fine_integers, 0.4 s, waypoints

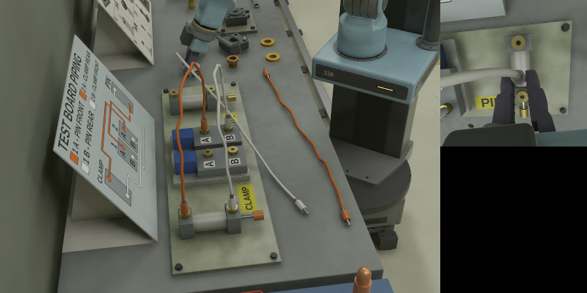R 663 -224 142, 28 -31 -91, -71 -70 2, 13. Base. Camera 1678 540 909, -64 -44 -63, -53 85 -5
66309,-22423,14196,26820,-11165,5792,1302,0,0,0

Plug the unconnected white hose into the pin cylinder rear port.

68451,-24330,12881,22194,-13722,8649,0,-1,1,1
